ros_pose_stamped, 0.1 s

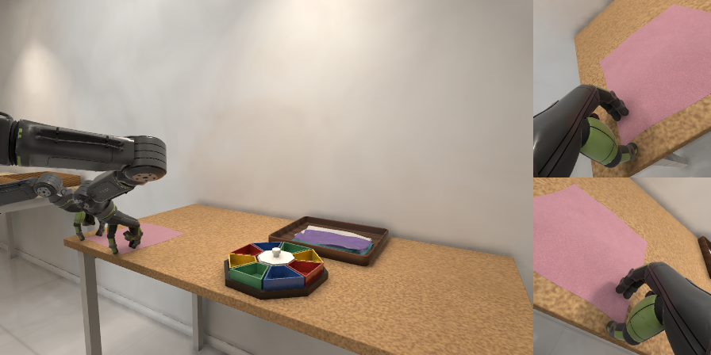R 450 -59 15, 2 5 -100, 100 -4 2, 43, tips 14 18 125, 24 76 126, 6 75 125, -10 40 66, -21 39 60. L 459 150 15, 2 -6 -100, -100 5 -2, 43, tips 15 -18 124, 24 -76 125, 6 -76 125, -10 -40 66, -22 -40 59. Base. Camera -138 -962 386, 84 52 -14, 53 -85 1
right_pose: {position: {x: 0.4503, y: -0.0590, z: 0.0152}, orientation: {x: -0.721, y: -0.693, z: -0.025, w: 0.009}}
right_gripper: {position: 0.0431}
right_thumb: {thumb_x: 0.0143, thumb_y: 0.0176, thumb_z: 0.1246}
right_index: {index_x: 0.0236, index_y: 0.0760, index_z: 0.1256}
right_middle: {middle_x: 0.0061, middle_y: 0.0753, middle_z: 0.1253}
right_ring: {ring_x: -0.0098, ring_y: 0.0402, ring_z: 0.0663}
right_little: {little_x: -0.0215, little_y: 0.0387, little_z: 0.0596}
left_pose: {position: {x: 0.4593, y: 0.1498, z: 0.0149}, orientation: {x: 0.689, y: -0.724, z: 0.026, w: 0.014}}
left_gripper: {position: 0.0425}
left_thumb: {thumb_x: 0.0147, thumb_y: -0.0183, thumb_z: 0.1244}
left_index: {index_x: 0.0240, index_y: -0.0758, index_z: 0.1254}
left_middle: {middle_x: 0.0065, middle_y: -0.0758, middle_z: 0.1252}
left_ring: {ring_x: -0.0101, ring_y: -0.0400, ring_z: 0.0662}
left_little: {little_x: -0.0216, little_y: -0.0395, little_z: 0.0592}
base: {forward: 0.0000, left: 0.0000, turn_left: 0.000}

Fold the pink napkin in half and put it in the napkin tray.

right_pose: {position: {x: 0.4500, y: -0.0590, z: 0.0113}, orientation: {x: -0.720, y: -0.693, z: -0.023, w: 0.010}}
right_gripper: {position: 0.0432}
right_thumb: {thumb_x: 0.0146, thumb_y: 0.0176, thumb_z: 0.1247}
right_index: {index_x: 0.0235, index_y: 0.0761, index_z: 0.1256}
right_middle: {middle_x: 0.0061, middle_y: 0.0755, middle_z: 0.1255}
right_ring: {ring_x: -0.0099, ring_y: 0.0405, ring_z: 0.0654}
right_little: {little_x: -0.0211, little_y: 0.0391, little_z: 0.0593}
left_pose: {position: {x: 0.4591, y: 0.1500, z: 0.0119}, orientation: {x: 0.689, y: -0.724, z: 0.025, w: 0.014}}
left_gripper: {position: 0.0430}
left_thumb: {thumb_x: 0.0157, thumb_y: -0.0173, thumb_z: 0.1244}
left_index: {index_x: 0.0240, index_y: -0.0762, index_z: 0.1253}
left_middle: {middle_x: 0.0064, middle_y: -0.0762, middle_z: 0.1252}
left_ring: {ring_x: -0.0103, ring_y: -0.0402, ring_z: 0.0653}
left_little: {little_x: -0.0209, little_y: -0.0397, little_z: 0.0587}
base: {forward: 0.0002, left: -0.0001, turn_left: 0.000}
